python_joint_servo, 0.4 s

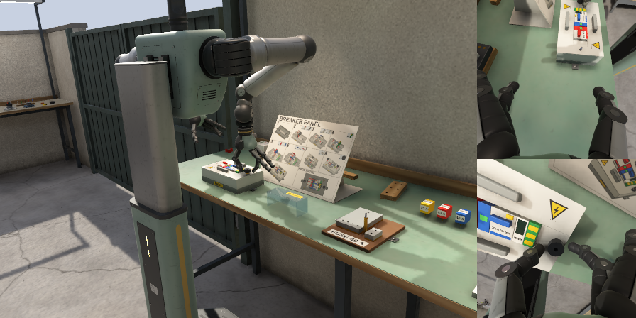R joints 94 4 -126 122 -57 -15 -92, 306 -27 90, 0 -1 -100, 42 -91 1, 38, tips 0 -29 145, 23 102 130, 0 27 147, -23 101 131. L joints 74 82 -100 102 -51 34 109, 399 336 154, -2 -69 -73, -100 5 -2, 123, tips 0 71 145, 23 -103 129, 0 -70 147, -23 -102 129. Torso joints 896. Base. Camera -753 -1122 603, 65 70 -29, 72 -69 -6
right.servo_j([1.636, 0.064, -2.200, 2.127, -0.996, -0.256, -1.603])
right.gripper.move(0.038)
right.move_thumb(0.000, -0.029, 0.145)
right.move_index(0.023, 0.102, 0.130)
right.move_middle(0.000, 0.027, 0.147)
right.move_ring(-0.023, 0.101, 0.131)
left.servo_j([1.284, 1.437, -1.748, 1.787, -0.885, 0.586, 1.894])
left.gripper.move(0.123)
left.move_thumb(0.000, 0.071, 0.145)
left.move_index(0.023, -0.103, 0.129)
left.move_middle(0.000, -0.070, 0.147)
left.move_ring(-0.023, -0.102, 0.129)
torso.move(0.896)
base.move(0.000, 0.000, 0.000)

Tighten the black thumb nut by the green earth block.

right.servo_j([1.698, 0.010, -2.278, 2.128, -0.891, -0.235, -2.371])
right.gripper.move(0.028)
right.move_thumb(0.000, -0.024, 0.145)
right.move_index(0.023, 0.103, 0.129)
right.move_middle(0.000, 0.022, 0.147)
right.move_ring(-0.023, 0.103, 0.129)
left.servo_j([1.278, 1.432, -1.752, 1.782, -0.877, 0.585, 1.892])
left.move_thumb(0.000, 0.072, 0.146)
left.move_index(0.023, -0.102, 0.129)
left.move_middle(0.000, -0.069, 0.147)
torso.move(0.900)
